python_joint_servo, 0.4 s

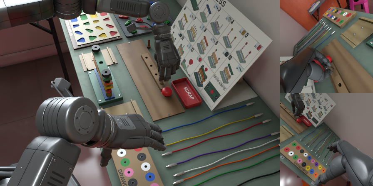R joints 126 73 -94 128 -96 75 -137, 438 -256 246, 0 0 -100, 97 25 0, 96, tips 15 -12 123, 21 106 124, 4 106 125, -13 107 122, -28 104 102. L joints 96 18 -99 39 132 -70 -79, 651 113 58, 0 0 -100, 0 100 0, 6, tips 15 -35 124, 24 -55 126, 7 -56 126, -10 -40 66, -22 -39 59. Torso joints 175. Camera 377 -574 784, 18 64 -74, 96 -28 -1
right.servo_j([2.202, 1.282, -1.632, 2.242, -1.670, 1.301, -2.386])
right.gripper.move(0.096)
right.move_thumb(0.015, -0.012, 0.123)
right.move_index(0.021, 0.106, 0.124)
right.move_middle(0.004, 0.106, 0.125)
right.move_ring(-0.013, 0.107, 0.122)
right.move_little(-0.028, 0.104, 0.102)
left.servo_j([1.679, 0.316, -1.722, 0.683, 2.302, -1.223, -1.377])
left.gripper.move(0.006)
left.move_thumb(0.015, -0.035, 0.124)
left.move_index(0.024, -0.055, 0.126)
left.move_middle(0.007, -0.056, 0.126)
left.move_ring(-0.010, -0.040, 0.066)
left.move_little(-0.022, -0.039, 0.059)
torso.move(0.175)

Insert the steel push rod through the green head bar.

right.servo_j([2.202, 1.282, -1.632, 2.243, -1.670, 1.302, -2.386])
left.servo_j([1.708, 0.339, -1.715, 0.730, 2.292, -1.230, -1.337])
left.gripper.move(0.000)
left.move_thumb(0.016, -0.046, 0.121)
left.move_index(0.023, -0.050, 0.124)
left.move_middle(0.006, -0.053, 0.124)
left.move_ring(-0.010, -0.040, 0.060)
left.move_little(-0.021, -0.040, 0.055)
